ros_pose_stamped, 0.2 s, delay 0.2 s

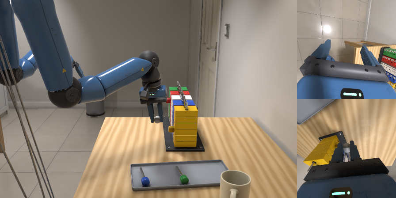R 513 -165 136, 18 1 -98, -75 65 -13, 23. L 405 432 183, 47 6 -88, 71 -63 33, 94. Base. Camera -95 -1046 529, 52 80 -28, 84 -54 0
right_pose: {position: {x: 0.5134, y: -0.1651, z: 0.1365}, orientation: {x: -0.417, y: 0.904, z: -0.033, w: 0.082}}
right_gripper: {position: 0.0234}
left_pose: {position: {x: 0.4045, y: 0.4318, z: 0.1831}, orientation: {x: 0.871, y: 0.426, z: 0.231, w: 0.077}}
left_gripper: {position: 0.0940}
base: {forward: 0.0000, left: 0.0000, turn_left: 0.000}

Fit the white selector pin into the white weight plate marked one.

right_pose: {position: {x: 0.5279, y: -0.0967, z: 0.1451}, orientation: {x: -0.207, y: 0.969, z: 0.027, w: 0.129}}
right_gripper: {position: 0.0143}
left_pose: {position: {x: 0.4041, y: 0.4319, z: 0.1832}, orientation: {x: 0.871, y: 0.426, z: 0.232, w: 0.077}}
base: {forward: 0.0001, left: 0.0000, turn_left: 0.000}
